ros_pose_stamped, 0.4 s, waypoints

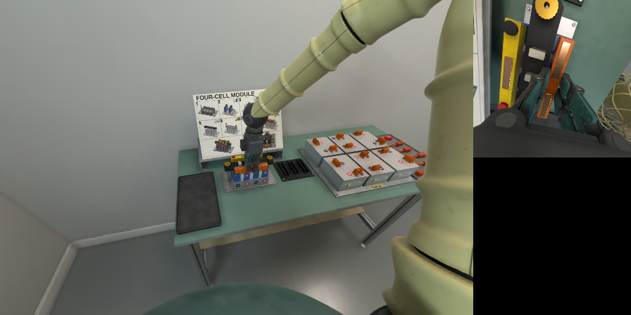R 657 -161 124, 0 1 -100, -100 -6 0, 19. Base. Camera 133 -13 628, 75 -12 -65, -16 -99 0
pose: {position: {x: 0.6570, y: -0.1610, z: 0.1235}, orientation: {x: -0.728, y: 0.685, z: 0.001, w: 0.003}}
gripper: {position: 0.0194}
base: {forward: 0.0000, left: 0.0000, turn_left: 0.000}

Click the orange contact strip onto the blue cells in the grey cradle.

pose: {position: {x: 0.6581, y: -0.1615, z: 0.1243}, orientation: {x: -0.728, y: 0.685, z: -0.002, w: 0.005}}
gripper: {position: 0.0346}
